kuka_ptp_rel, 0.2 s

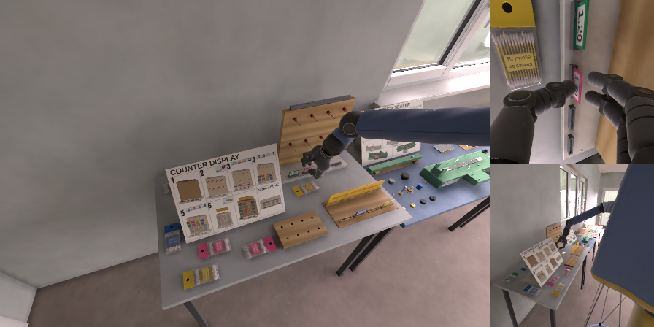R joints 88 55 -113 100 -46 -18 118, 833 -375 836, 38 7 -92, 90 20 38, 14, tips 0 -6 174, 15 31 178, -15 31 178. Torso joints 775. Base. Camera 138 -14 1594, 71 -5 -71, -8 -100 0

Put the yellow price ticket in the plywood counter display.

PTP_REL {A1 0.07, A2 0.05, A3 0.04, A4 0.08, A5 -0.09, A6 0.01, A7 0.03}
GRIP(15.2)
